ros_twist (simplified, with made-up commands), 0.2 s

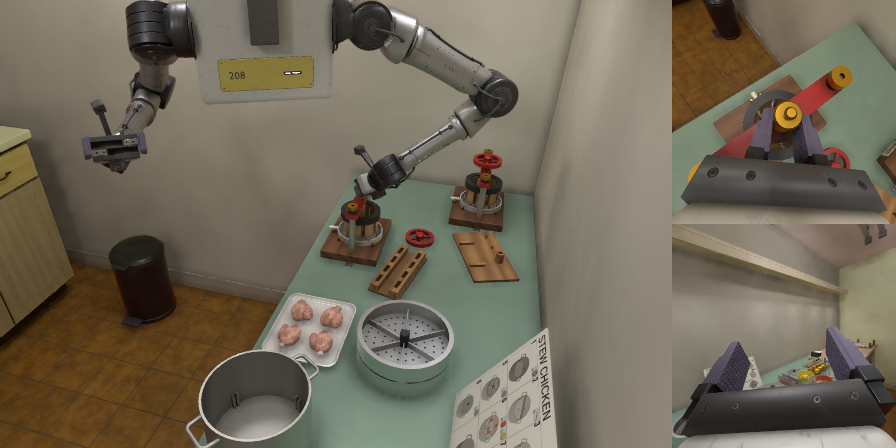R 199 -324 1330, 82 28 49, 28 -96 9, 94. L -80 267 1018, -68 -25 -69, -34 94 0, 27. Base. Camera 1226 -27 1757, -83 13 -54, 16 99 0

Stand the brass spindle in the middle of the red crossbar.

right_twist: {linear: {x: 0.000, y: 0.000, z: 0.000}, angular: {x: 0.00, y: 0.00, z: 0.00}}
right_gripper: {position: 0.094}
left_twist: {linear: {x: 0.000, y: 0.000, z: 0.000}, angular: {x: 0.00, y: 0.00, z: 0.00}}
left_gripper: {position: 0.000}
cmd_vel: {linear: {x: 0.000, y: 0.000}, angular: {z: 0.00}}
